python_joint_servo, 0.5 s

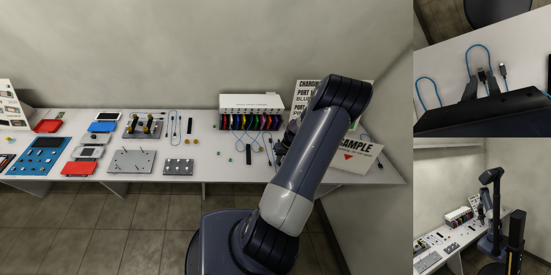R joints 30 56 86 -7 47 156, 429 -235 805, -17 0 -99, 1 100 0, 24. Torso joints 523. Base. Head 0 52. Camera 16 153 1541, 61 0 -79, 0 -100 0
arm.servo_j([0.524, 0.973, 1.499, -0.118, 0.820, 2.718])
arm.gripper.move(0.024)
torso.move(0.523)
base.move(0.000, 0.000, 0.000)
head.move(0.000, 0.909)

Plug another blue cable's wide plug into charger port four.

arm.servo_j([0.521, 1.004, 1.486, -0.127, 0.802, 2.736])
head.move(-0.003, 0.906)
